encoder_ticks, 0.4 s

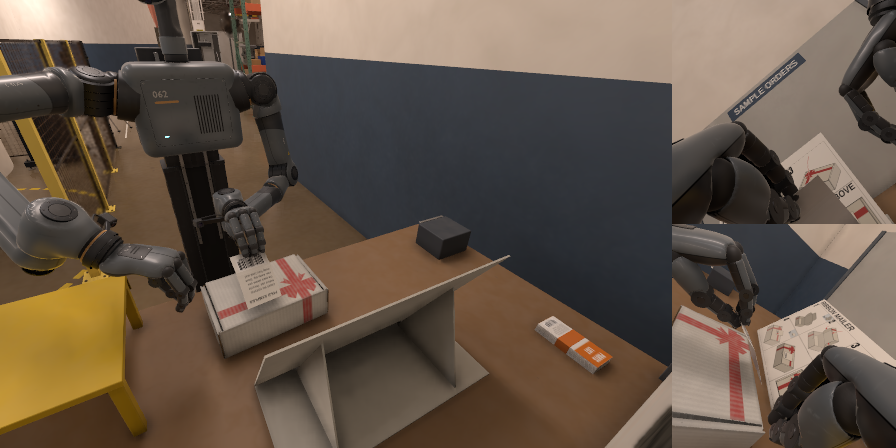R joints 75 69 -103 88 -8 24 88, 621 -140 158, 13 24 -96, 47 84 27, 0, tips 16 41 123, 24 51 125, 6 50 124, -13 51 121. L joints 6 13 -46 97 -81 -47 92, 570 0 177, 84 -1 -54, -54 0 -84, 0, tips 17 -39 124, 24 -51 124, 6 -49 125, -13 -48 121. Torso joints 674. Base. Camera 1132 -127 563, -74 46 -50, 52 86 2
2907,2830,875,3047,1952,2323,3051,0,16,41,123,24,51,125,6,50,124,-13,51,121,2112,2201,1529,3156,1124,1512,3096,0,17,-39,124,24,-51,124,6,-49,125,-13,-48,121,674,0,0,2048

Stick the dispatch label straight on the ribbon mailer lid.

2906,2830,876,3047,1953,2323,3051,0,17,43,122,24,49,124,6,50,125,-13,52,121,2104,2247,1513,3153,1101,1546,3115,0,19,-57,117,24,-45,121,6,-43,121,-13,-48,121,674,0,0,2048
